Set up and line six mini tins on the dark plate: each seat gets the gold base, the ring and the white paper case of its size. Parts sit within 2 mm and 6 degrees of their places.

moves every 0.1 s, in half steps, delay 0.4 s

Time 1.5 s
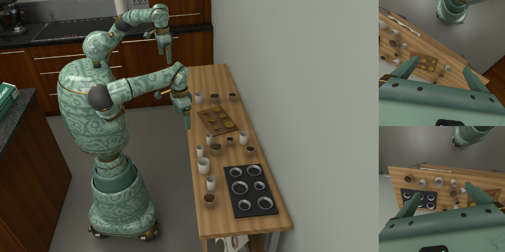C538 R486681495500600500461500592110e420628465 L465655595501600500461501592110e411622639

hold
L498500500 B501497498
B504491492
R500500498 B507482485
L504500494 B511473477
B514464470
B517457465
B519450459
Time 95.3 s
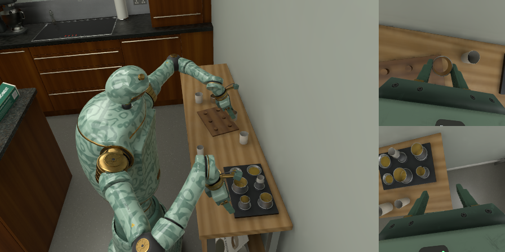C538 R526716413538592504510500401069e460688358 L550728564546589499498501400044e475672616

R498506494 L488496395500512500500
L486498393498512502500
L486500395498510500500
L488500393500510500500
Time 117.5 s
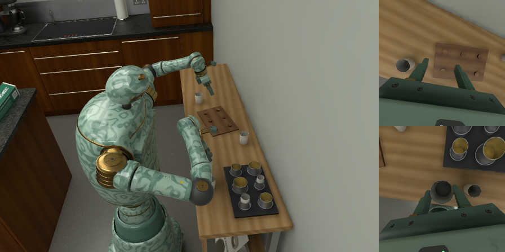C538 R512728489533593513536500407052e500695413 L521720617535593508523499403064e435689625

R571500431498510498500 L465540562502488500500
R561500440498508498500 L475542544502490500500
R544498453500506498500 L484538523500492500500
R530498470500504498500 L493528510500494500500
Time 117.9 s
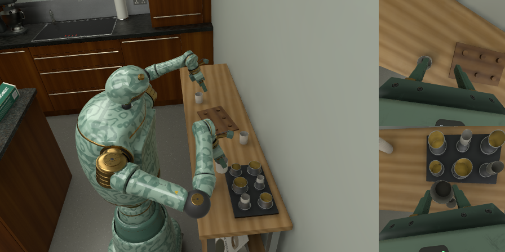C538 R528724473533594511529501404052e497694400 L512725634534594511532499405064e426694623

R517500483500504500500 L498516502502496500500
L500506500
hold
hold
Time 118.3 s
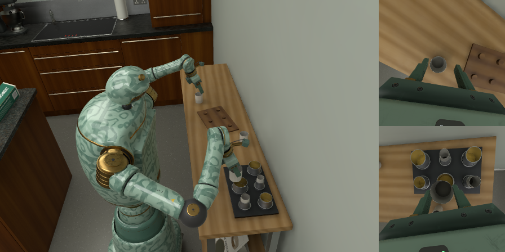C538 R540724460535593509524500403052e493697393 L507733643533594513539499408064e420698621

hold
hold
hold
hold
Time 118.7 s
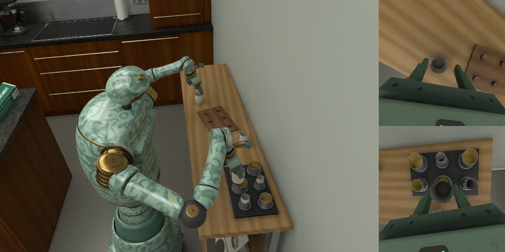C538 R541724459535593508523500403052e493697393 L507735643533593515540500408064e420699620

hold
R500500500
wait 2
R506506502 L494512502500500500497
R514512507 L488524505
R516518507 L490530505
R510522505 L494530502500500500497e493520491
R506532500500500498500 L498522500e496516494
R502538500 L498512500
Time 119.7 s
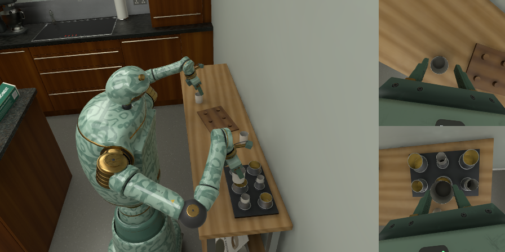C538 R542725460534594508523500403052e493697393 L506737643532593514540500408061e419699620

R500540500 L498506500
R498540500
R498532500
R500520500
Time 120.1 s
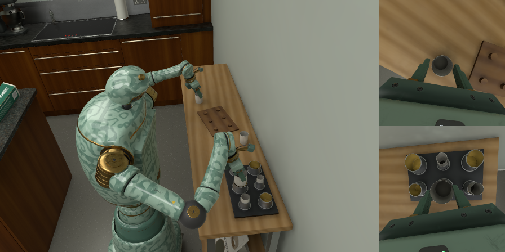C538 R544732460535593508523500403052e493702395 L505743644533593514540500408058e418702619

R500508500
hold
hold
R498498500500500500511 L500498498500500500497
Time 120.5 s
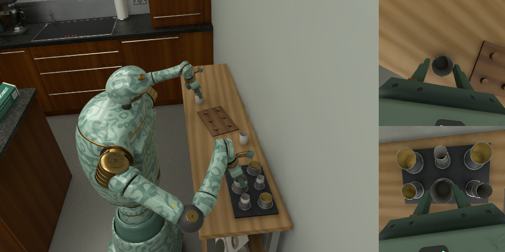C538 R544740460535593508523500403052e491707395 L505743644533593515540500408058e418702619

hold
R500500498 L498500500500500500497
hold
L500498500500500498497
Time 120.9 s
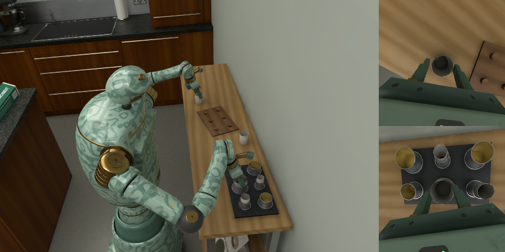C538 R544740461535593508523500403057e490708395 L505743644533593515540500408057e418702619

L500498500
L500500500500500500497
hold
R500492500 L498490500
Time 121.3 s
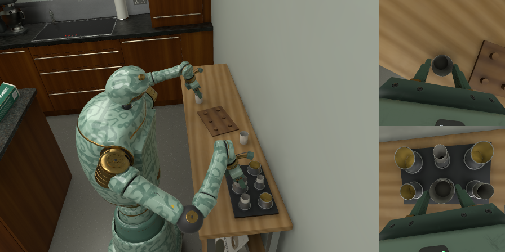C538 R544740460535593508523500403063e490708395 L505743644533593515540500408049e418702619

R498482500e504496502 L498474498
R484474503 L503450490500502500500
R461470507 L508426477500504500500
R439474510 L515422455500506500500e519476511
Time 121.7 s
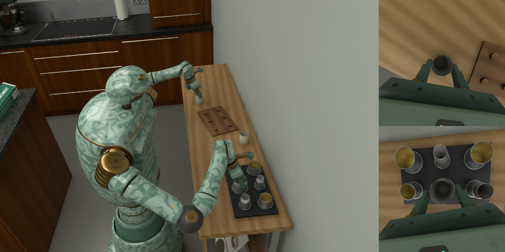C538 R544740460535593508523500403063e490708395 L505743644533593515540500408048e418703619

R423488512 L525436430498506500500
R417498514500500502500 L530458414498506500500
R415502516 L533478404500508502500
R423506512 L535490400500508502500e547486512
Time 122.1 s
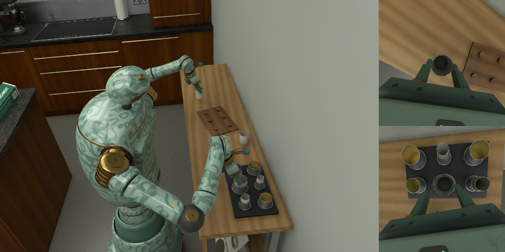C538 R539735462535593508523500403063e491705394 L506731640533593514538500407048e418698620

R437510509 L536498398500508500500e551488510
R457512507 L536500398498510500500e553480510
R478512504 L534500398498510500500e560472508
R490510501 L536498398498510500500
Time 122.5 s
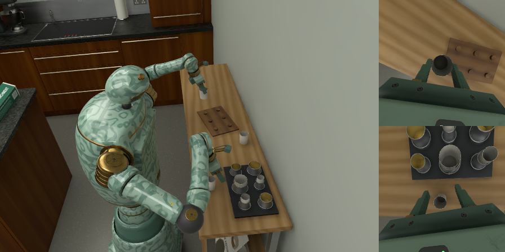C538 R521734465536593509523500403063e490702391 L513723621534593512533501406048e425694623

R496506500 L536498398498512500500
R498502500 L536500398500512500500
L534500398500510500500
L536500398498510500500
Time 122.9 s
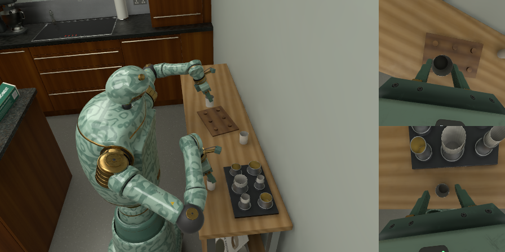C538 R514736466535593508523500403063e491702391 L521722598534593510527501404048e438689625

L536500398498512498500
L536500398498512498500e593446457
L536500398498512500500e592446447
L538498398498512500500
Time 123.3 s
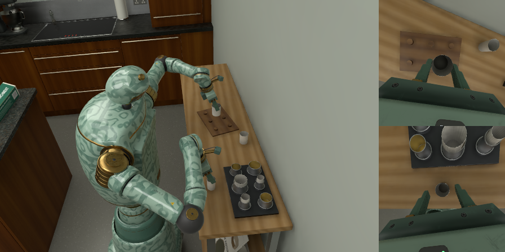C538 R513737466535593508523500403063e491702391 L529722576535593508519501402048e456676624

L538498398498510500500
L538498398498510500500
L538498398498510498500
L538498398498512498500
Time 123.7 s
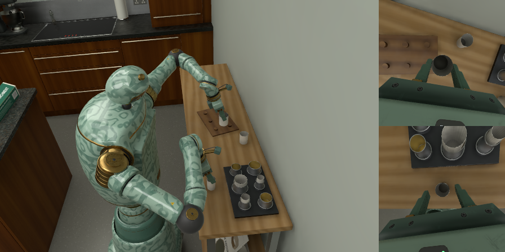C538 R513737466535593508523500403063e491702391 L537723554535593505510501400048e477664614

L536500398498510498500
L538500398498510498500
L538498398498510500500e547494411
L538498397498508500500
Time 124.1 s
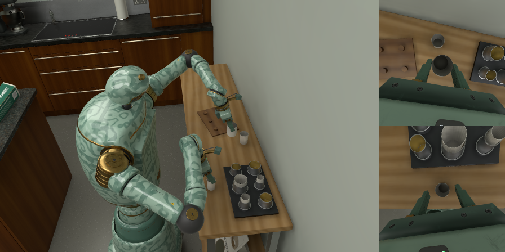C538 R513737466535593508523500403063e491702391 L545723531535593502502501400048e495658598

L538496398498508498500
L535498404498508498500
L532498416498506498500
L525498436498506498500
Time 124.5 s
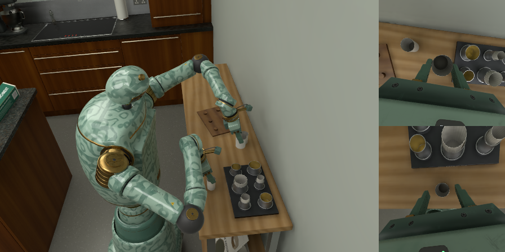C538 R513737466535593508523500403063e491702391 L553723509535594499495501400048e508657579

L517496457
L510496479
L505498492500502498500
hold
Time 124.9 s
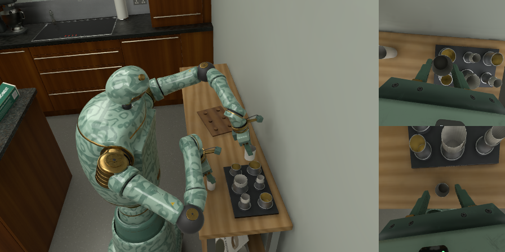C538 R513737466535593508523500403063e491702391 L559723489535594497490500400048e514659559

hold
hold
hold
hold
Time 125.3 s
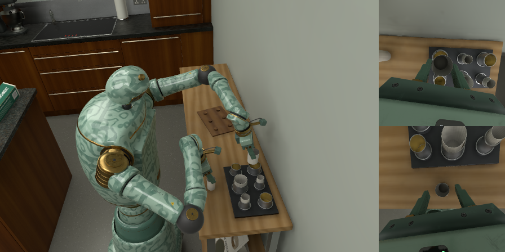C538 R513737466535593508523500403063e491702391 L561723485535593496488500401048e515660553

hold
L498498502
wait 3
R500510502500500500497 L508506501
R502522502 L514512499
R502528502 L512520499
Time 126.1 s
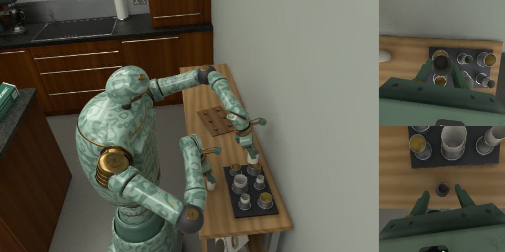C538 R513737466535593508523500403063e491702391 L561722485536593496488500401048e515659553

R500526500500500500497e488530503 L508524499
R498518500 L504532500
R500510500500500498497 L500538500
R500506502 L500540500
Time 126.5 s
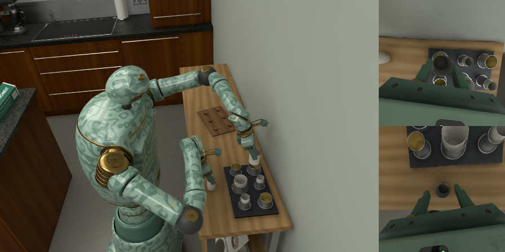C538 R514740467535593508523500403060e490704392 L563724485535593496488500401048e515661553

R498502500500500500497 L500540500
R498498500 L498530500
R500498500500500500497 L498520500
L498510500
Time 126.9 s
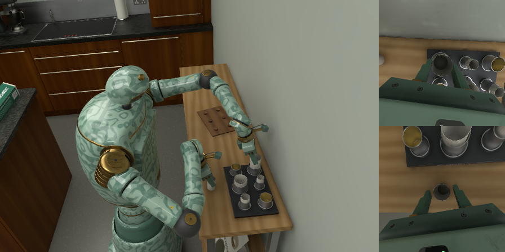C538 R514744467535593508523500403054e488709392 L564732485535593496488500401048e516665552

hold
hold
hold
R498498500500500500497 L498498502500500500512
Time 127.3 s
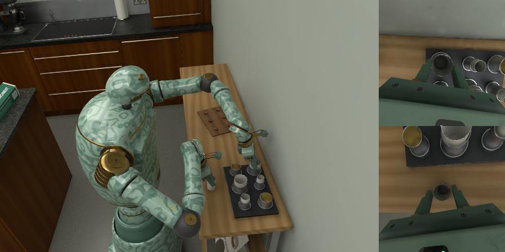C538 R514744467535593508523500403048e488709392 L564738485536593496488500401048e517669551

hold
R498500500500500500497 L500498500
R500500500
R500498500500500500497
hold
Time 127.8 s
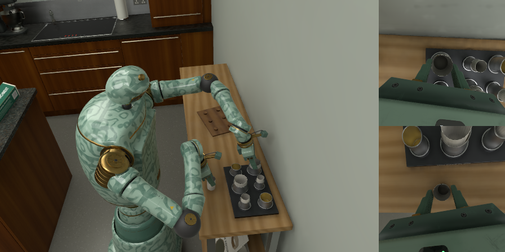C538 R514744467535593508523500403045e488709392 L564738485536593496488500401057e517669551

R498500500500500500497
R498500500
R498494500 L498490500
R500484500 L498474500
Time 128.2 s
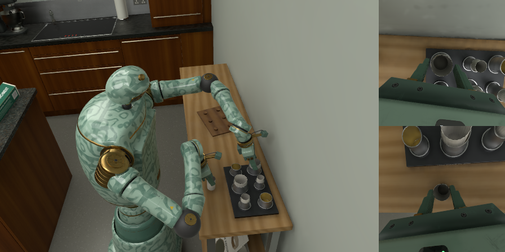C538 R514744467535593508523500403039e488709392 L564738485536593496488500401060e517669551

R500468502 L498458522498502498500
R502448504 L496452556498504496500
R513434511 L494460588498506494500
R529432518 L494478604498508494500
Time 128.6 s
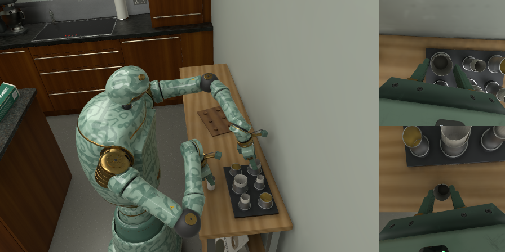C538 R514743467535593508523500403038e488709392 L564737485535593496488500401060e517669551

R544442527e528462534 L494490610498508494500
R557462536 L492498610501510492500
R565480541 L492502610499510492500e449502598
R567492541500500498500 L494504610499510492500
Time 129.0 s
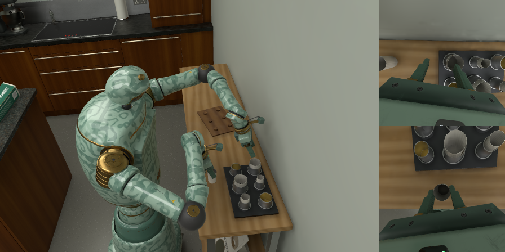C538 R516731468535593508523500403038e492700393 L563728499539592494485500401060e514663564

R559498536 L493512600498508494500
R550500530 L494522586498508494500
R537500521 L495526562498506494500
R523500514 L496526532
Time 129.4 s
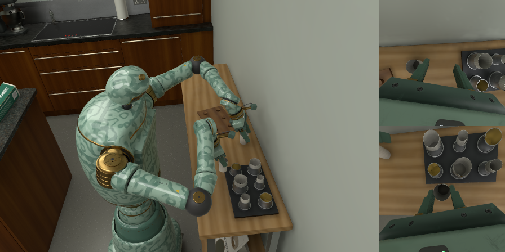C538 R529724476534594508523500403038e498694402 L562728523544589489477500403060e504663588

R512500507 L497518510500502498500
hold
hold
hold
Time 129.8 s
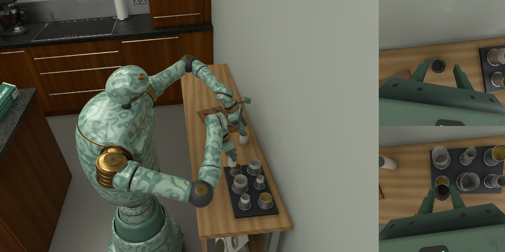C538 R538724482534594508523500403038e500695411 L561732539548587486472500404060e493668603

hold
hold
L500500498
hold
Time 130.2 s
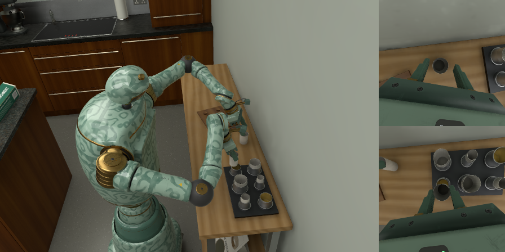C538 R540724482535593508523500403038e500696412 L561734540548586486471500404060e492670604

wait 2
R506504502 L498510502500500500497
R514512505 L496522502
R514518505 L498528502
R510522503 L498526502500500500497
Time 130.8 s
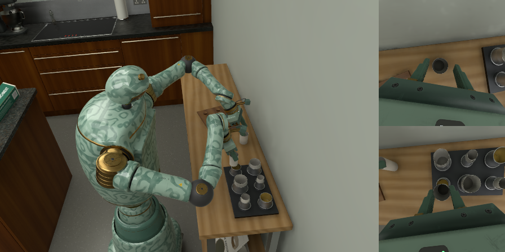C538 R540724482535593508523500403038e500696412 L561735540548586486471500404060e492670604

R504530502 L498520500
R502538502e492536503 L500512500500500500497
R500542500
R500540500
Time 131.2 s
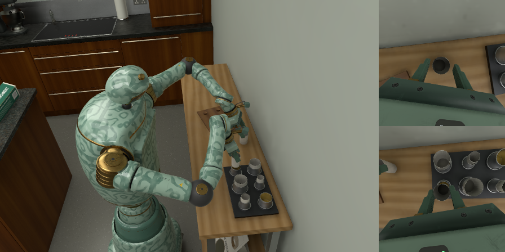C538 R542728483535593508523500403038e500698414 L561740540548587486471500404054e493672604

R498530500 L498498500
R498520500
hold
R500502500
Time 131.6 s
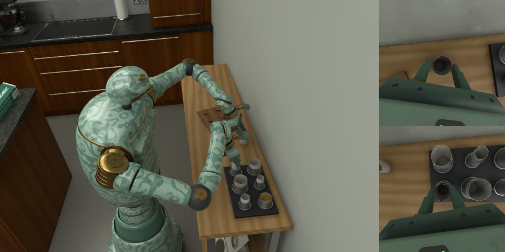C538 R543736483534594508523500403038e498704414 L561742541548587486471500404051e493673604

hold
hold
R498498498500500500518 L500498500500500500497
hold
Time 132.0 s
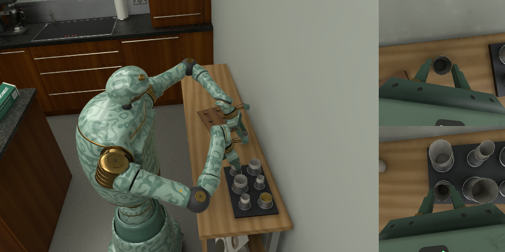C538 R543740484535593508523500403038e497707414 L561742541548587486471500404051e493673604

L498498500500500500497
Le502492496
L498500500500500500497
hold
L500500500500500500497
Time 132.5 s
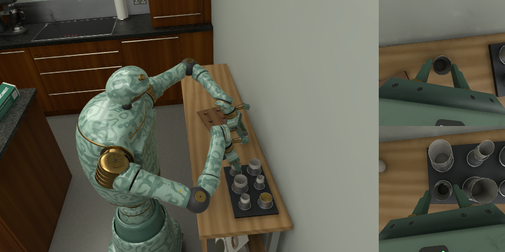C538 R543740483535593508523500403056e497707414 L561742541548587486471500404048e493673604

hold
R500498502 L500496500
R500486500 L500482500
R498468498 L500460496500502500500
R497440492500502500500 L499434484500506500500
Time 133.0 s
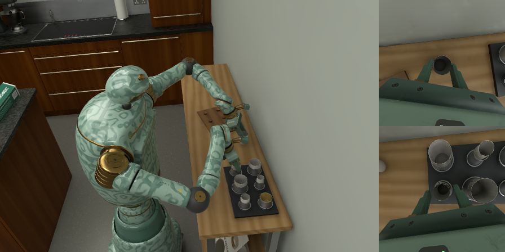C538 R543740483535593508523500403056e497707414 L561742541548587486471500404042e493672603

R493420481500504500500 L501416464500508500500
R487422459500504500500 L501424436500510500500
R483432437500504500500 L503440412500512500500
R478452420500506500500e487468431 L504466398500514500500e547472437
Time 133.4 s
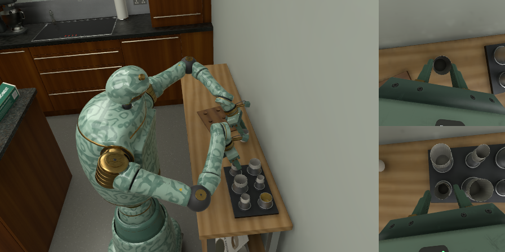C538 R543735483535593508523500403056e497705414 L561736540548587485470500405042e493671604

R477470410500506502500e476482420 L504484392500516500500e549478427
R475486406500506502500e468490417 L504492390500516500500
R473494402498508502500e458498415 L504496388500518500500
R473498402498508502500 L504500390500518498500
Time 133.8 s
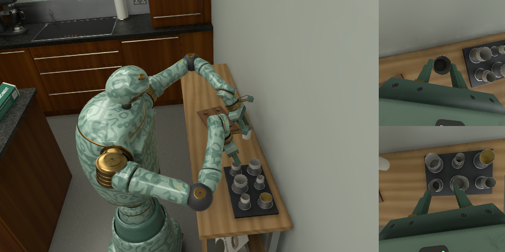C538 R541721475536593508520500402056e499693406 L561722527546587482464500407042e497664597

R473500402500506502500 L502500392498516498500
R473502402500506502500 L502500390498518500500
R473502402498508500500 L504498388498518500500
R473502402498508500500 L504498390500516498500
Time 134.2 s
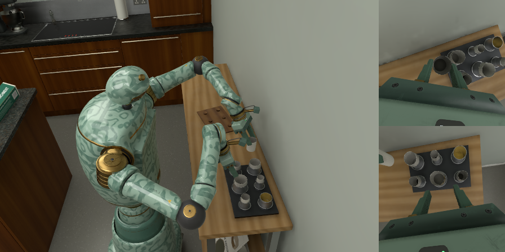C538 R535716452536593505515500401056e492691388 L563720500543587476451500413042e508660580

R473500402500508502500 L504498390500516498500
R473500404500506502500 L504500390498516498500
R475502408498506500500e421504452 L504500392498514498500
R478502420498506500500 L503500402498512498500
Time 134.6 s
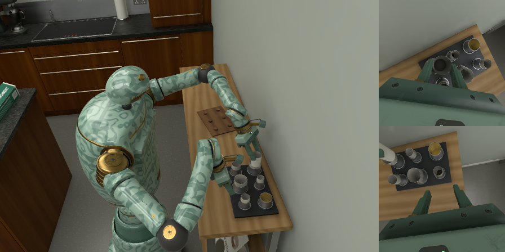C538 R529716431536593504510500400056e479692371 L563720475539587470440500420042e514662561

R481504434500504502500 L504502418498512498500
R489506457 L504506446498508498500
R494508477500502500500 L502508472498504500500
R496506494 L503506492
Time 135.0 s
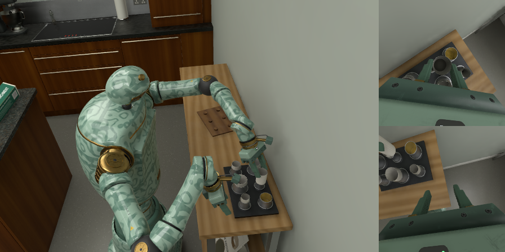C538 R523717410536593502505500400056e461692359 L564720451536587466431500427042e516665538

L502502500
L500500502500500498500
hold
L500498500
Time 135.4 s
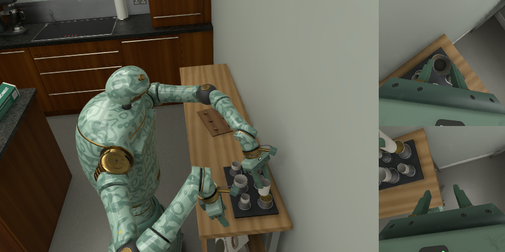C538 R521718401536593502503501400056e451691354 L564722441534587464428499431042e514669526

hold
L500500500
L506504496
L511512493
L511518491
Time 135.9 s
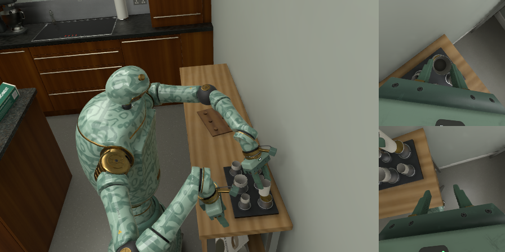C538 R521718401536593501503500400056e451691354 L565722441535587464428500431042e513669525

L508524495
L504532498
L500538498
L500542500
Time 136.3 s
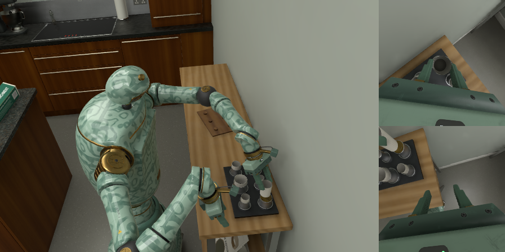C538 R521718402536593501503500400056e451691354 L566724440534587464428500431042e513670523

L500540500
L498532502
L498520502
hold
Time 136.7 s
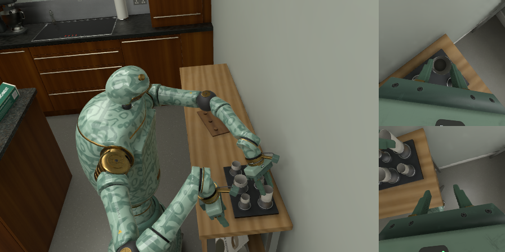C538 R521718402536593501503500400056e451691354 L567731439534587464428500431042e513675521

L500502500
L500500500
hold
L500500500500500500513
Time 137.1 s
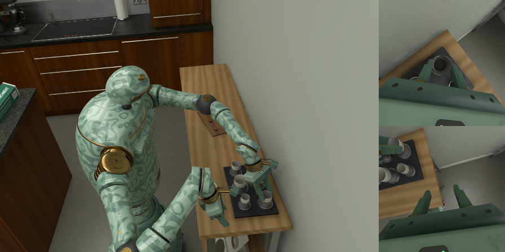C538 R521718402536593501503500400056e451691354 L567738439534587464428500431042e513679521

hold
hold
hold
L498496502
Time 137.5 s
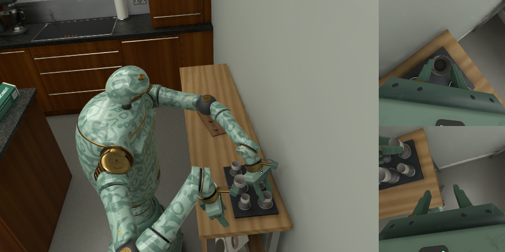C538 R521718402536593501503500400056e451691354 L567738439535587464428500431042e513679521

L498482502
L498462502
L495436512502496502500
L492418525502492502500
L480420549502488502500
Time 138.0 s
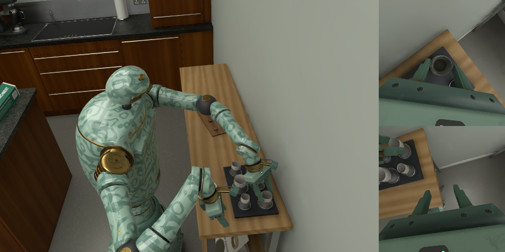C538 R521718401536593501503500400056e451691354 L567738439535587464428500431055e513679521

L473434572504486502500
L467456590504486504500
L463478598504484506500
L462492602504482506500
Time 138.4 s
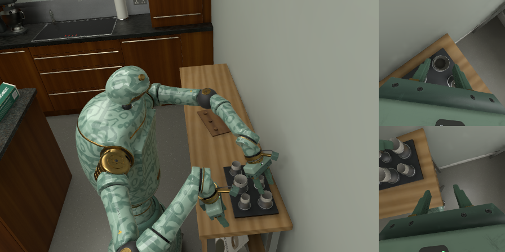C538 R521718401536593501503500400056e451691354 L566725441535587465430500429055e513671524

L462498602504482506500
L460500603504482506500
L460500603506480506500e480476581
L460502603506480506500e474476580
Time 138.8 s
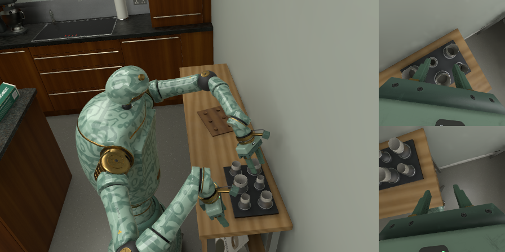C538 R521718402536593501503500400056e451691354 L560715459537588471438500421055e515659543

L460500601504482506500
L460500603504482506500
R500498500 L460500603504482506500
L460502601504482506500
